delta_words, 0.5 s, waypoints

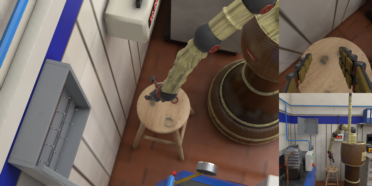R -51 2003 785, -26 90 35, 80 0 60, 63. Camera 2594, -6 93 36, 100 6 0

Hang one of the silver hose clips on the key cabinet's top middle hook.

R left 5 down 41 away 5 tipnear 1 cw 2 close 3
